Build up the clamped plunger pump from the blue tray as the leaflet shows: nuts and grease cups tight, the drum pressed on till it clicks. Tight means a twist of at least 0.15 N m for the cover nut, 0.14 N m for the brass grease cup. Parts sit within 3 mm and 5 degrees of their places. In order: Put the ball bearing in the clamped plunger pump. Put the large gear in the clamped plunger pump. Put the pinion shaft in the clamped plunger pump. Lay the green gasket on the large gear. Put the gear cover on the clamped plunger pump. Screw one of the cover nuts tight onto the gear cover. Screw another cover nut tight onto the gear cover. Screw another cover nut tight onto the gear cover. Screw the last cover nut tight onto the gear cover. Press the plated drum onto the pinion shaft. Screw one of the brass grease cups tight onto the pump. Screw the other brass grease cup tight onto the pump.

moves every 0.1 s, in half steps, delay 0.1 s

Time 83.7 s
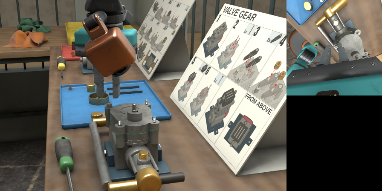C520 R482564422500600500599500485022

R478520639500418500500
R476524642502416500500
R477526642502416500500
R478526642502416501500
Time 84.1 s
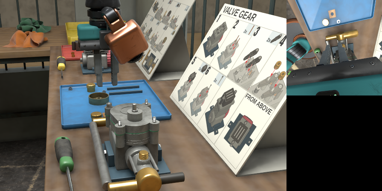C520 R479565444500600499595500531022

R478526642502416501500
R478526642502416501500
R477526641502416501500
R479526641501416501500
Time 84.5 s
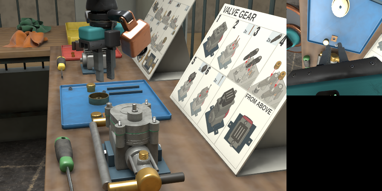C520 R476569467500600499570501571022

R478526641503416500500
R479526641503416501500
R479528634503420501500
R483534608503434501500
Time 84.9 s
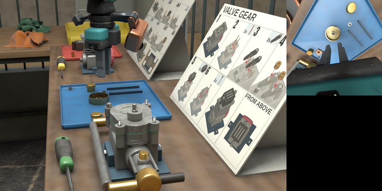C520 R473573487500600499536501593022

R486540578502452502500
R492532541
R496518518502488500500
hold
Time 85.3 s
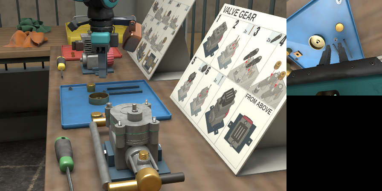C520 R470580505500600499499501600022

hold
hold
R498516498
R498534498
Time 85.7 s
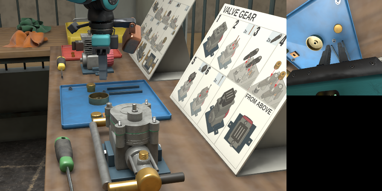C520 R470581506500600500497500600022

R498548496
R500548498
R500540496
R498532498
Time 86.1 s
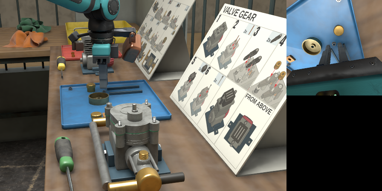C520 R470588506500600500497500600022

R498518498
hold
hold
hold
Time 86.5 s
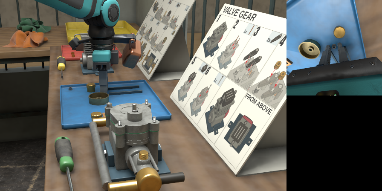C520 R470592506500600500497500600022

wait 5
R498496496500500500479
hold
hold
R500498498
hold
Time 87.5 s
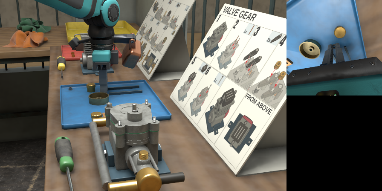C520 R470592506500600500497500600009

hold
R500470494500498500500
R502442486500492500500
R511420458502470500500
R520418429502448500500
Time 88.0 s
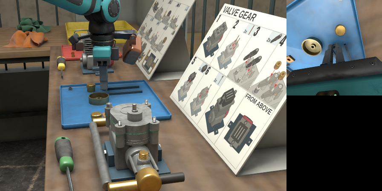C520 R471587505500600500495500600009

R531434400500426500500
R536450382500414500500
R540462374498406499500
R540466369500404500500
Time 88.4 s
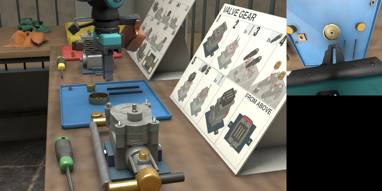C520 R476577490499600500456499590009

R540466369498402499500
R540468369498402499500
R541466370499402499500
R541468370499402498500
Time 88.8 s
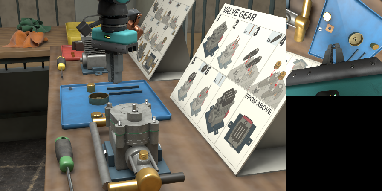C520 R482572469500600500416500554009

R541468371500404500500
R541468369500404500500
R541468370498404500500
R542468370498402498500
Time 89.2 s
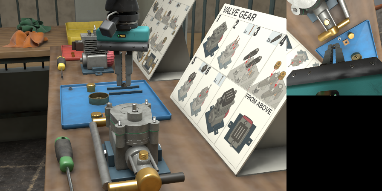C520 R489567448499600501400499502009

R541468370498402498500
R542468370498402498500
R542468368498402499500
R543468369498404499500
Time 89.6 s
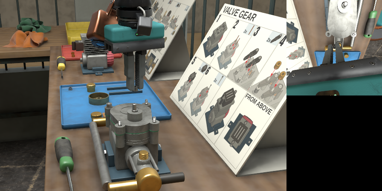C520 R496562427500600501414501449009

R542474371498404499500
R540484378497410500500
R531510408496430498500
R518534442497456499500
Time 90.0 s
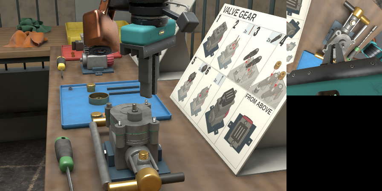C520 R503558407500600501452501412009

R507536472
R502522488497492499500
hold
hold
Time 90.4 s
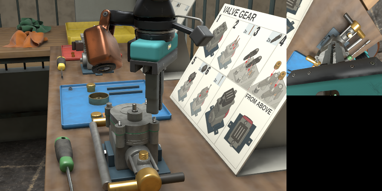C520 R505563401500600500465500407009

hold
hold
hold
R499500503
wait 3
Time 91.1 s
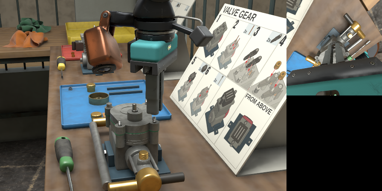C520 R505563401500600500465500406009

hold
R497504499
R497512499
R499518498
R500518500
R500512500
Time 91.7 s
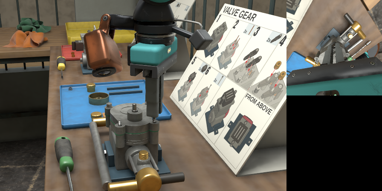C520 R505565401500600500465500406009

hold
hold
R498502501500546500500
R498502501500592500500
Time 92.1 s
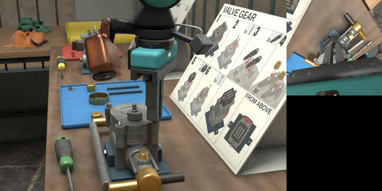C520 R505566401500600500465500406009

R498502501502632499500
R498502501502644499500
R500502500501648499500
R500502500500648500500
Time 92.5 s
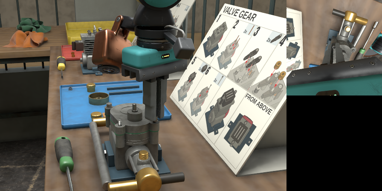C520 R505566401500600500419500442009

R500502500500648500500
R500502500500648498500
R500502500500648498500
R500502500500648498500
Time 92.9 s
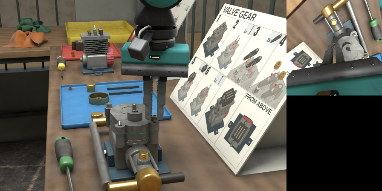C520 R505566401499600500402499521009

R500502500499648498500
R500502500499648498500
R500502500500648497500
R500502500499648497500
